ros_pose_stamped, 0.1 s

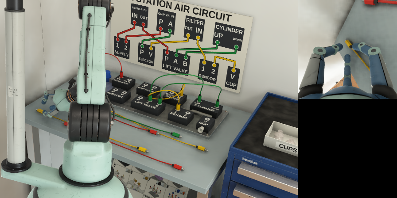R 314 341 39, 16 80 -58, -10 -57 -82, 29, tips 0 -22 146, 20 11 147, -20 12 147. Base. Camera -994 -445 934, 84 24 -49, 30 -95 6
pose: {position: {x: 0.3137, y: 0.3408, z: 0.0387}, orientation: {x: -0.884, y: 0.082, z: -0.046, w: 0.459}}
gripper: {position: 0.0289}
thumb: {thumb_x: 0.0000, thumb_y: -0.0220, thumb_z: 0.1464}
index: {index_x: 0.0196, index_y: 0.0114, index_z: 0.1465}
middle: {middle_x: -0.0195, middle_y: 0.0115, middle_z: 0.1466}
base: {forward: 0.0000, left: 0.0000, turn_left: 0.000}

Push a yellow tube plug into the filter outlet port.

pose: {position: {x: 0.3149, y: 0.3488, z: 0.0357}, orientation: {x: -0.884, y: 0.082, z: -0.047, w: 0.458}}
gripper: {position: 0.0291}
thumb: {thumb_x: 0.0000, thumb_y: -0.0223, thumb_z: 0.1462}
index: {index_x: 0.0200, index_y: 0.0110, index_z: 0.1464}
middle: {middle_x: -0.0199, middle_y: 0.0110, middle_z: 0.1465}
base: {forward: -0.0001, left: 0.0000, turn_left: 0.000}
